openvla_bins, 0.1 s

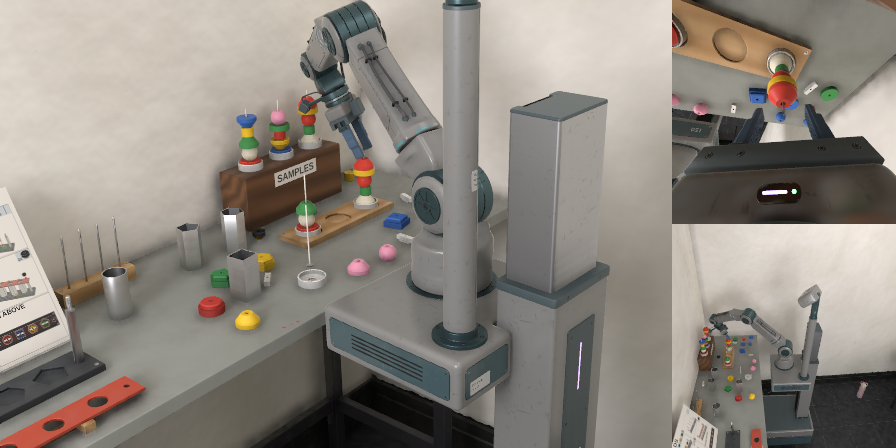R 62 -177 2057, 45 86 23, 30 -39 87, 59. Base. Camera 789, -5 -92 -39

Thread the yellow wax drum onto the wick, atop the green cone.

129 118 129 130 129 133 136 128 128 128
